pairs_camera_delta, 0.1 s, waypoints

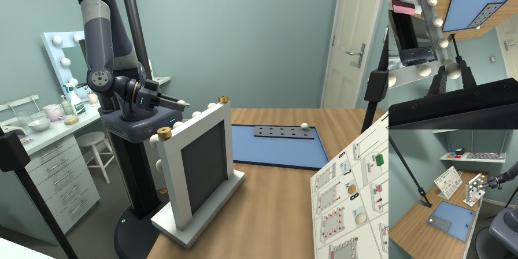R -41 -72 596, 95 25 19, -7 -41 91, 28. Base. Camera 454, -12 -90 -43

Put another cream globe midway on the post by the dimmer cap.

position x=-28 y=+23 z=-21 rotation rx=+7.1 ry=+11.1 rz=+1.5 grip=-28 | base forward=+0 left=+0 turn_left=+0.0
